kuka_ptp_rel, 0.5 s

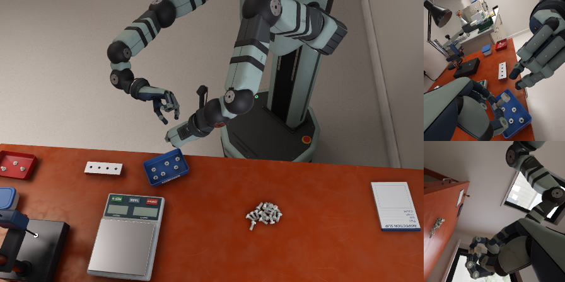R joints 86 5 109 35 59 -64 158, 574 102 193, 29 89 -35, -82 42 39, 12, tips 12 22 104, 13 57 105, 5 37 62, -9 34 56. L joints 133 -12 -36 86 -64 -6 18, 585 153 162, -12 -35 -93, -96 28 2, 3, tips 15 -27 90, 15 -48 91, 5 -38 53, -9 -36 47. Torso joints 621. Camera 801 651 1006, -28 -43 -86, -78 63 -6

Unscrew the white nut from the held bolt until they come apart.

R: PTP_REL {A1 3.59, A2 -2.74, A3 -9.76, A4 -1.22, A5 -6.00, A6 -4.26, A7 -2.10}
L: GRIP(0.0)
